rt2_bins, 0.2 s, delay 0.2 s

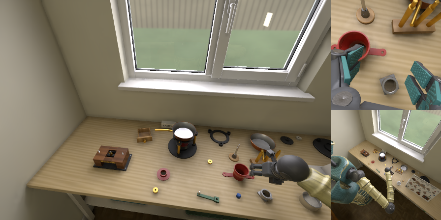R 445 -551 115, 41 -21 -89, -47 -88 0, 90. Base. Camera 136 -18 786, 79 -14 -59, -18 -98 0

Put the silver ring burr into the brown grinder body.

0 116 124 121 127 130 124 51 128 128 128
